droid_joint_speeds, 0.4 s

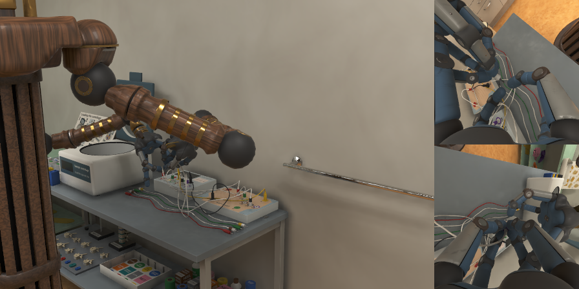R joints 60 66 -101 122 86 -54 12, 549 -20 229, 2 71 -71, 71 49 50, 5, tips 0 -13 177, 11 1 179, 0 11 178, -14 1 179. L joints 63 43 -91 119 76 -75 49, 548 19 193, 0 -71 -71, -100 0 0, 12, tips 0 16 163, 145 0 159, 0 -16 163, -145 0 158. Torso joints 431. Base. Camera -650 -1413 755, 71 66 -24, 68 -73 -1

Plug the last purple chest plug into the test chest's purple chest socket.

[0.12, 0.07, 0.05, -0.15, 0.29, -0.19, -0.57, 1.00, 0.000, 0.000, 0.000, 0.000, 0.000, 0.000, 0.000, 0.000, 0.000, 0.000, 0.000, 0.000, 0.18, 0.09, 0.05, 0.04, 0.20, -0.09, -0.13, 0.94, 0.000, 0.000, 0.000, -0.004, 0.000, 0.006, 0.000, 0.000, 0.000, 0.000, 0.000, 0.000, 0.002, 0.000, 0.000, 0.000]
